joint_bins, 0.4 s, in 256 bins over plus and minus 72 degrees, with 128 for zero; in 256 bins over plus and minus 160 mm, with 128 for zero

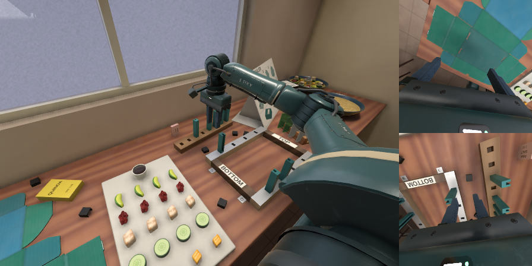R joints 74 61 -60 83 -99 104 -72, 494 -413 148, 0 1 -100, 100 3 0, 35. L joints 108 88 -89 115 -81 107 -134, 340 418 216, 0 0 -100, 30 -95 0, 110. Torso joints 396. Base. Camera 99 -52 489, 65 -48 -59, -60 -80 0

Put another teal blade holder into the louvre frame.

141 99 122 81 116 126 105 81 128 128 128 128 128 128 128 255 128 128 128 128
